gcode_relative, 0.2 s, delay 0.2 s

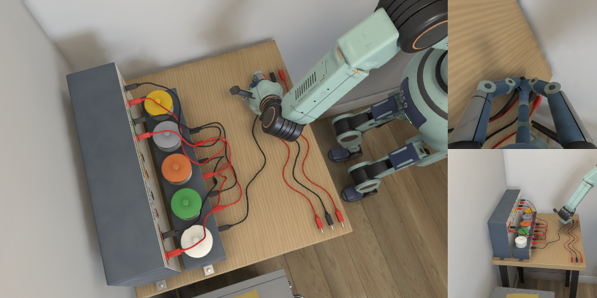R 478 -127 31, 1 -77 -64, -86 -33 38, 3, tips 0 -12 145, 3 2 141, -9 9 146. Camera 668 385 1026, -6 -33 -94, -97 22 -2

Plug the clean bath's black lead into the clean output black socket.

G91 G1 X-0.2 Y3.5 Z10.9 A0.0 B0.0 C0.0 S0.0
